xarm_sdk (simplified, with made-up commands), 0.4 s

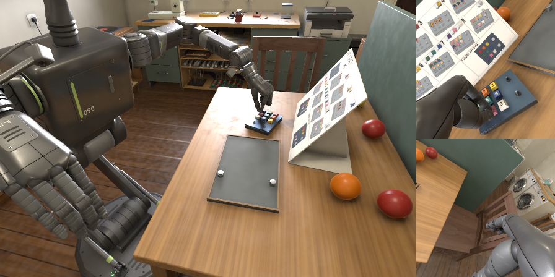R 409 -293 290, 0 0 -100, 100 0 0, 96, tips 15 -12 123, 21 106 124, 4 106 125, -13 107 122, -28 104 102. L 441 467 52, 5 -1 -100, -99 13 -5, 0, tips 15 -40 125, 17 -51 125, 7 -43 72, -10 -40 64, -21 -39 57. Camera 704 -387 560, -42 68 -60, 87 50 -4
right.set_servo_cartesian([408.8, -292.8, 289.6, -179.9, 0.0, 90.0])
right.set_gripper_position(850)
right.move_thumb(14.9, -12.0, 123.1)
right.move_index(21.1, 105.6, 124.2)
right.move_middle(3.9, 106.3, 125.3)
right.move_ring(-12.5, 106.7, 121.6)
right.move_little(-28.1, 104.4, 102.2)
left.set_servo_cartesian([440.8, 466.9, 52.1, -177.2, -0.3, -97.3])
left.set_gripper_position(0)
left.move_thumb(14.8, -40.4, 125.1)
left.move_index(16.6, -51.1, 125.4)
left.move_middle(6.5, -43.5, 71.9)
left.move_ring(-9.8, -40.0, 63.7)
left.move_little(-21.0, -39.1, 57.2)

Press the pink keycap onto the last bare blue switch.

right.set_servo_cartesian([408.9, -293.2, 289.5, -179.9, 0.0, 90.0])
left.set_servo_cartesian([440.6, 467.4, 47.9, -177.3, -0.3, -97.3])
left.move_thumb(14.9, -42.8, 123.9)
left.move_index(16.6, -52.2, 125.4)
left.move_middle(6.5, -43.5, 73.9)
left.move_ring(-9.8, -40.0, 64.7)
left.move_little(-21.1, -39.0, 59.2)
